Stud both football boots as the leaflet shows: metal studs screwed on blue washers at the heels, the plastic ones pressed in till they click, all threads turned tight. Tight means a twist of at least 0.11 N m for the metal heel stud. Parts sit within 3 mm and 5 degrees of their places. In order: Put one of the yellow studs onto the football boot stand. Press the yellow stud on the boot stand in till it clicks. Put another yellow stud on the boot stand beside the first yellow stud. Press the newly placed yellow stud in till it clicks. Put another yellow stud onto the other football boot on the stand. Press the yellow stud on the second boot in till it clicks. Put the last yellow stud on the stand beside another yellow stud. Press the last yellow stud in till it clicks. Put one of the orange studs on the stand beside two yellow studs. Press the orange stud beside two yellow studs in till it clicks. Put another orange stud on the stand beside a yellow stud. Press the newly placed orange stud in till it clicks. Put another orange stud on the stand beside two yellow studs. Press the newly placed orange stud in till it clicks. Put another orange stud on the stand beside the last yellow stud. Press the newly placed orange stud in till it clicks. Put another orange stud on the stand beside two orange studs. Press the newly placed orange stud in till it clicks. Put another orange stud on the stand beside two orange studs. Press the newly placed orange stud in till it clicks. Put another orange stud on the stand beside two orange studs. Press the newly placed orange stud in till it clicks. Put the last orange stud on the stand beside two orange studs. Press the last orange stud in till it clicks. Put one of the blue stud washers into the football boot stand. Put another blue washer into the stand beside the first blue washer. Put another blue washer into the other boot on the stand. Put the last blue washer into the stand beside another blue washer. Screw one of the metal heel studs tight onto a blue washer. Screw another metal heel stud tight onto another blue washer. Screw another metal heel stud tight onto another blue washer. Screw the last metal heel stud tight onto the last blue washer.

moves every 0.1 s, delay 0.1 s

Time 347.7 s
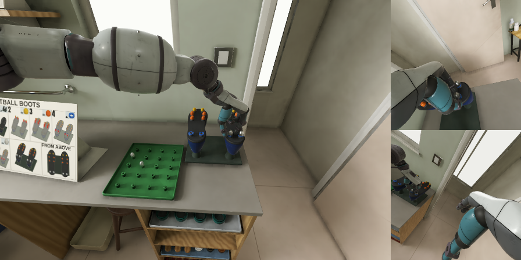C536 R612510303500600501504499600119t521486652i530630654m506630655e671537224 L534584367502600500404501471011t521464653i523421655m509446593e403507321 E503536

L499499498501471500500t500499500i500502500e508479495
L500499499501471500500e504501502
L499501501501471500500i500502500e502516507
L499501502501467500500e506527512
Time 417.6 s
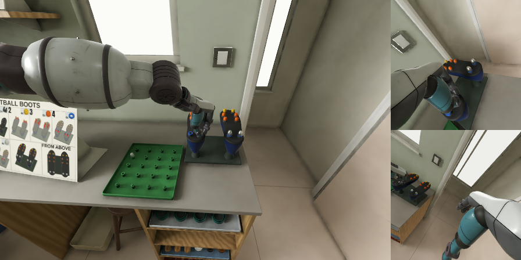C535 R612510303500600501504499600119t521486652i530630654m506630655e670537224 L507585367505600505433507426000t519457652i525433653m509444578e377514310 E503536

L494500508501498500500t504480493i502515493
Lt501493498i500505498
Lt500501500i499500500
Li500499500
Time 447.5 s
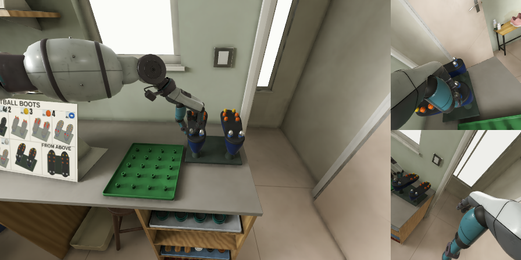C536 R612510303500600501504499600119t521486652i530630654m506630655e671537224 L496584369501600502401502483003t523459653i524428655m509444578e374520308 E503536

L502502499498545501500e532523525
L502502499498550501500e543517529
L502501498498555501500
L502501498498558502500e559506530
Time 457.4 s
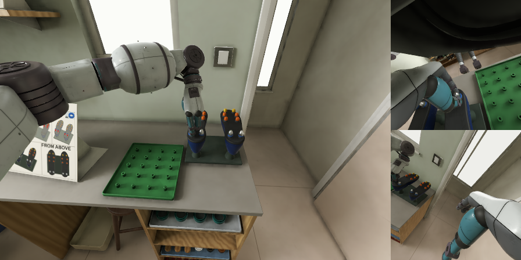C536 R612510303500600501504499600119t521486652i530630654m506630655e671537224 L497584368501600499478501598003t522459653i524427655m509444579e409531328 E503536

Lt500501500i500499500
hold
Lt501500500i500499500
L500501500t501500500i500499500
Lt500503500i499496500
Lt499504500i499494500m500499504
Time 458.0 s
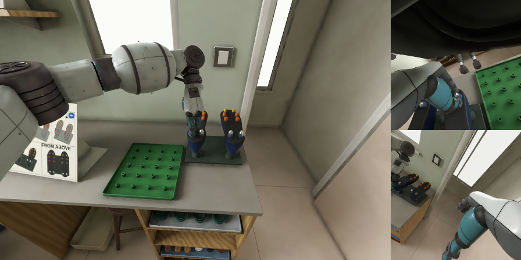C536 R612510303500600501504499600119t521486652i530630654m506630655e671537224 L497584368500600499478501598007t522461654i524426655m509444579e409531328 E503536

Li499496500m500501508
Lt499500500i500498500m500501505
Lm500501507
Lm500501506
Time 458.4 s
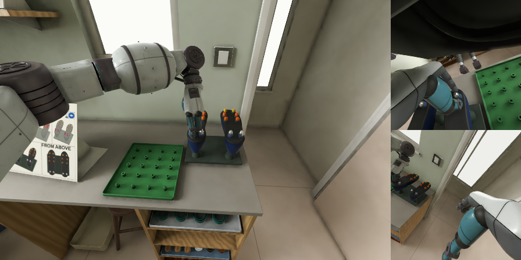C536 R612510303500600501504499600119t521486652i530630654m506630655e671537224 L497585368500600499478501598012t522465654i523420655m509445585e409531328 E503536

L500500500500495500500m500501505e495498498
L500500500500482500500m500500503e485498495
L499500501500467500500
L498500502500454499500e454499481
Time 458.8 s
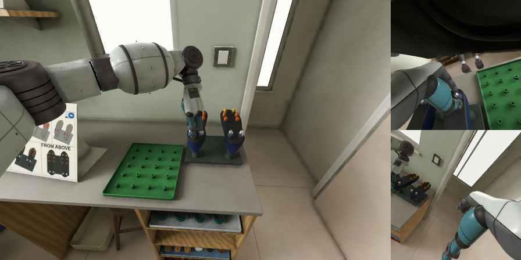C536 R612510303500600501504499600119t521486652i530630654m506630655e671537224 L497585368500600499468501595011t521464654i523420655m509446591e407531327 E503536

L498500502501446499500
L498499501501442499500m500500501e443490470
L499499501501444498500
L499499501501450497500e458482470
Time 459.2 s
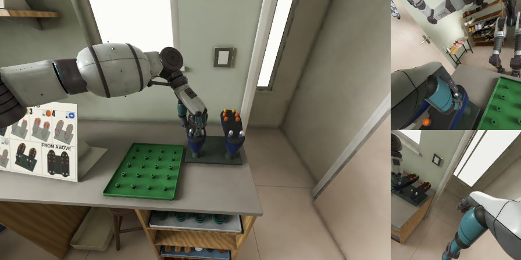C536 R612510303500600501504499600119t521486652i530630654m506630655e671537223 L497585368499600499413499549011t521464654i523420655m509446592e388529318 E503536

L500499502501455497500
L501500504501459498500i497495501e477472478
L501501505501464498500i497494501e486472483
L501502505501467499500i497492501e494469487
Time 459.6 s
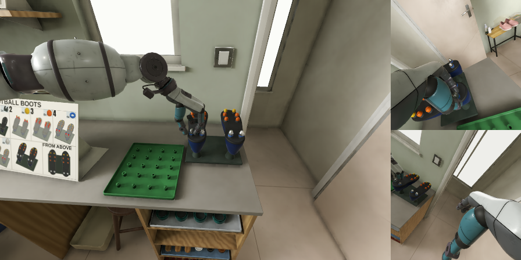C535 R612510303500600501504499600119t521486652i530630654m506630655e671537225 L496584368501600500400501493008t521464654i525425654m509446593e375520309 E503536

L501502502501469500500e500467490
L499499499501470500500i499498500
L498499498501470500500e501487496
L499500499501470501500i500502500e500505502
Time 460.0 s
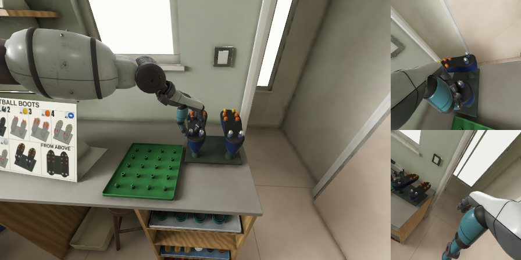C536 R612510303500600501504499600119t521486652i530630654m506630655e671537224 L496585369502600500414502449012t521464654i523418655m509446593e373507303 E503536

L499501501501469501500e500516506
L499501501501466500500
L500500500501462500500
L500499499501458501500
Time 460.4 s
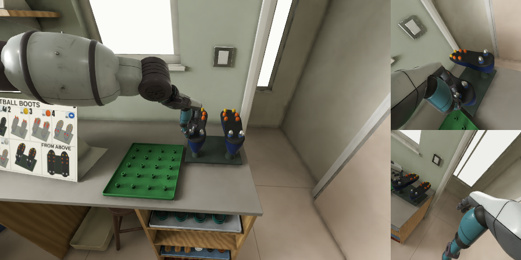C536 R612510303500600501504499600119t521486652i530630654m506630655e671537224 L495585368502600501449501414011t521464654i523420655m509446593e374510305 E503536

L501499499501453501500e538487522
L501500499501448501500
L501500499500444502500e558485528
L501500498500442502500
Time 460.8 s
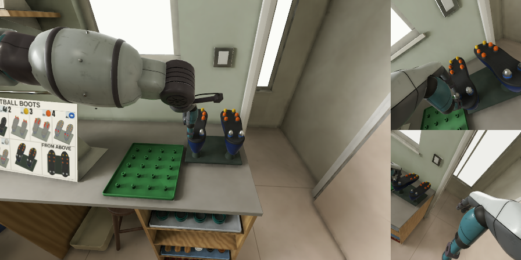C536 R612510303500600501504499600119t521486652i530630654m506630655e671537224 L495585368502600502513501401011t521464654i523420655m509446593e387507313 E503536

L502499498500442503500e565485523
L502501498499443503500e567476516
L502498499499450503500e560470508
L502498499500460502500e546478504
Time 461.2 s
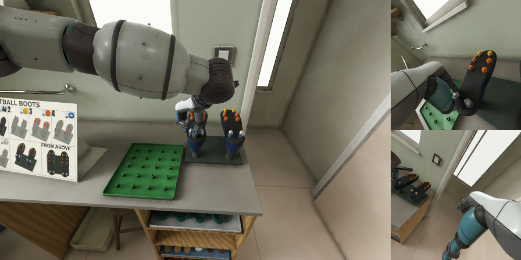C536 R612510303500600501504499600119t521486652i530630654m506630655e671537224 L495585368501600502575500434011t521464654i523420655m509446593e411501322 E503536

L501499499500476502500
hold
L500500501499498501500
Lt502502500
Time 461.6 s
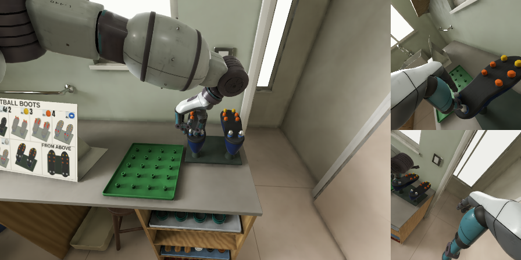C536 R612510303500600501504499600119t521486652i530630654m506630655e671537224 L495585367499600501597502477009t520462653i523420655m509446593e422496323 E503536

hold
Lt503502500
L500500500
Lt503503501
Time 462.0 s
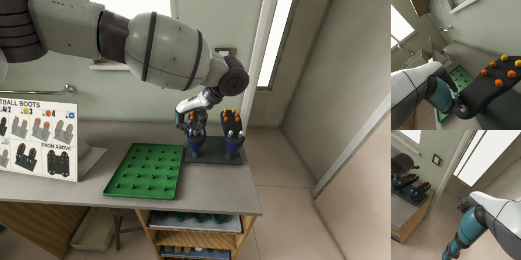C536 R612510303500600501504499600119t521486652i530630654m506630655e671537224 L495585367498600501597502477009t520462653i523420655m509446593e423496323 E503536

L500500500500499500500t502503501i501504500e503496499
L501500500500488500500t501502501i501507500e515486497
L502500500500477500500t500501500i501507499e521489499
L502499501500480500500i501507499
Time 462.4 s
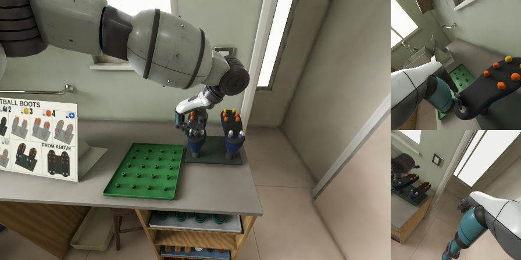C536 R612510303500600501504499600119t521486652i530630654m506630655e671537224 L495585367499600501599502483008t521463653i524424656m509446593e425493323 E503536

hold
Lt503495499i501508498m500500499
L501501501500501501500t504487497i503515495m500501496
L501501501500512501500t504479494i503521492
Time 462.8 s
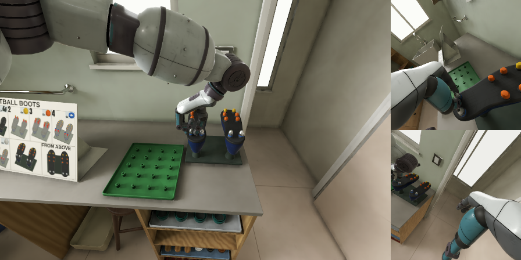C536 R612510303500600501504499600119t521486652i530630654m506630655e671537224 L495584367499600500600501500004t520461653i524428655m509446593e428492323 E503536

L500501501500527500500i503520492m500500496e487492494
L499501502500542500500i504521492m500500496
L499501502500552500500m500500496
L499501502500557500500t505481494m500500496
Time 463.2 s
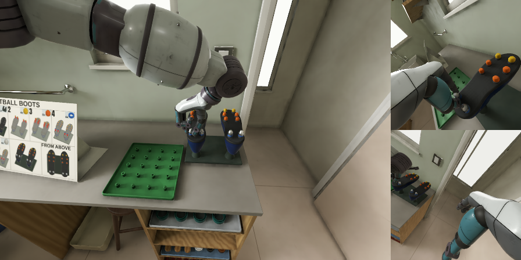C536 R612510303500600501504499600119t521486652i530630654m506630655e671537224 L495584368498600501591502458002t519459652i525428655m509446587e423490321 E503536

L499501502500558499500m500500496
L500501502500558499500e438508480
L500501502500557499500t506481494m500500496e438511477
L500501502500554499500e442515477
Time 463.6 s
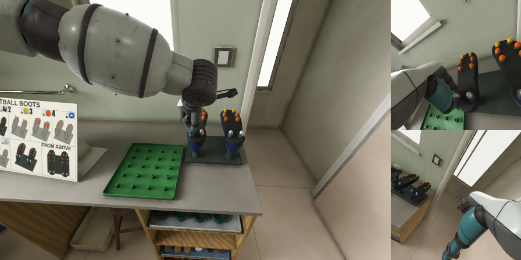C536 R612510303500600501504499600119t521486652i530630654m506630655e671537224 L495584368498600501539502408002t519459652i526429655m509446583e402491314 E503536

L500501502500551498500e448519478
L500501502500546498500m500498498
L500501501499539498500e469514485
L500502501499534498500
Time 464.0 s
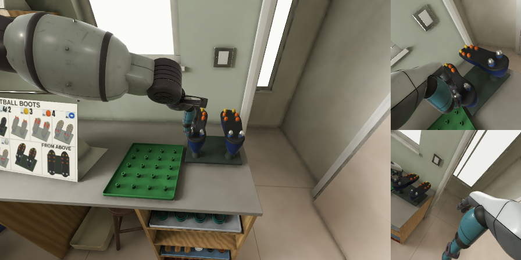C536 R612510303500600501504499600119t521486652i530630654m506630655e671537224 L495584369499600503461502408003t520459653i526429655m509445579e382497306 E503536

L501502501499533498500
L500501501499531498500
L500501501499529499500e489527502
L500502501499522499500
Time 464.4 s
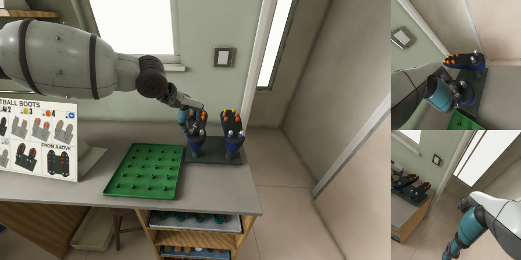C536 R612510303500600501504499600119t521486652i530630654m506630655e671537224 L496584369501600502424502435003t521460653i526429655m509444578e375502303 E503536

hold
L500501500
hold
L500502500499500500500t503481494i502519493
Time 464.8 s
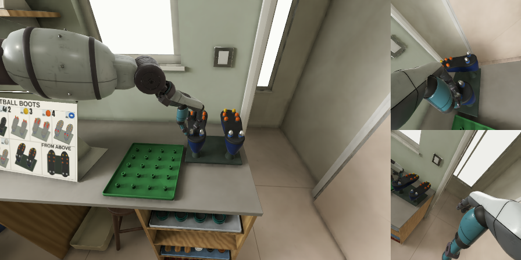C536 R612510303500600501504499600119t521486652i530630654m506630655e671537224 L496584369502600502415502447003t522460653i526429655m509444578e373508304 E503536

Lt502491498i501509497
L501502499t501500500i501500500
Lt500501500i501500500
Li500499500
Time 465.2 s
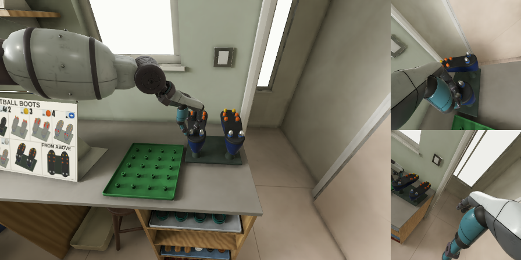C536 R612510303500600501504499600119t521486652i530630654m506630655e671537224 L496584369502600502415502447005t522461653i525428655m509444578e373508304 E503536

Lt500501500
Li500499500
Lt501503500i500496500
Lt501504499i500496499
hold
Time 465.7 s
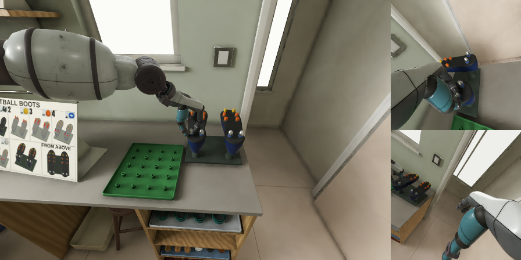C536 R612510303500600501504499600119t521486652i530630654m506630655e671537224 L496585369502600501415502447009t521463653i526425655m509444578e373509304 E503536

Lt500501500i499497500m500501504
Lt499498501m500502508
Li498499500m500502509
L499499500501493499500m500500509e496500497
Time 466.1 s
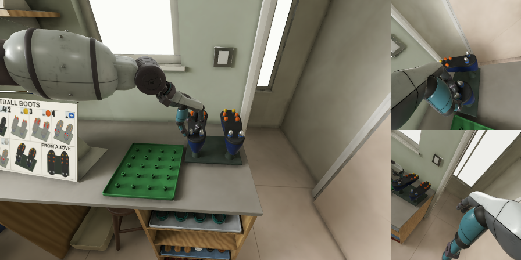C536 R612510303500600501504499600119t521486652i530630654m506630655e671537224 L496585369502600501415502447013t522466653i525421655m509445581e373509304 E503536

L498500499502482497500t500499500m500500503e493506496
L498500498503474497500m500500503e491517498
L499500498503468498500m500500503e496529505
L500499499502464499500e503536512
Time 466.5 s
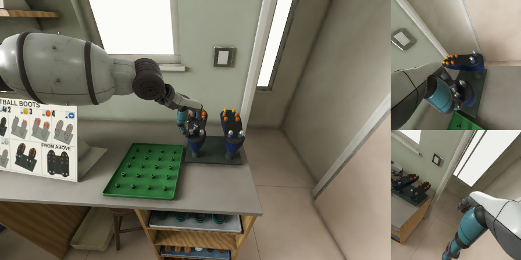C536 R612510303500600501504499600119t521486652i530630654m506630655e671537224 L495585369503600503425505434011t521464653i523421655m509446590e371512303 E503536

L500500500501460499500
L501500500501455500500
L502499498501452501500
L502499498501456502500
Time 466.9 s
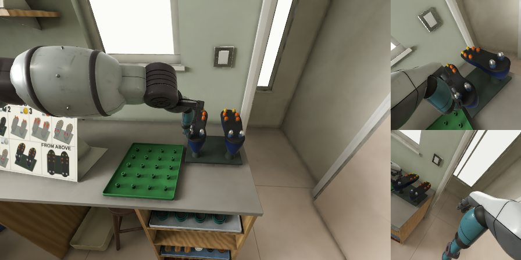C536 R612510303500600501504499600119t521486652i530630654m506630655e671537224 L495585368503600506477507403010t521464653i523421655m509446593e376520309 E503536

L502499498501465502500e541492523
L501500499500479502500
hold
hold
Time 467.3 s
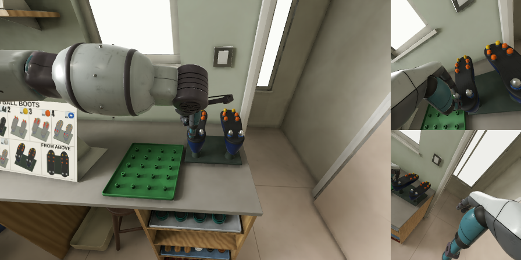C536 R612510303500600501504499600119t521486652i530630654m506630655e671537224 L495584368500600507525507403010t521464653i523421655m509446593e389518317 E503536

hold
hold
hold
hold
